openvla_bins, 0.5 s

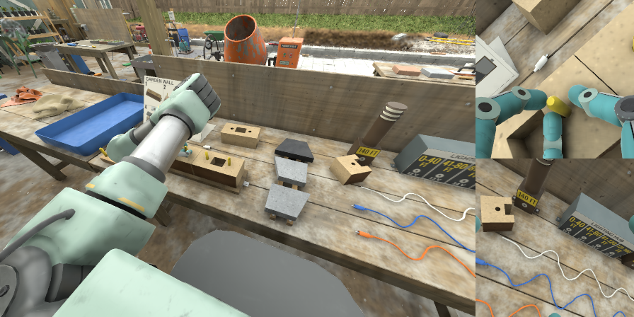R 562 -25 283, 28 -8 96, 94 25 -25, 142, tips 0 -82 147, 71 41 147, -71 41 147. L -225 -39 681, 47 -4 88, 81 43 -41, 20, tips 0 23 147, 14 -9 144, -10 -9 142. Base. Head 21 44. Camera 1367, 0 -71 -70

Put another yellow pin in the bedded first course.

128 128 128 128 128 128 255 128 128 128 128 128 128 128 128 128 120 109 100 128 127 127 74 128 128 127 130 127 129 124 127 129 128 128 128 128 128
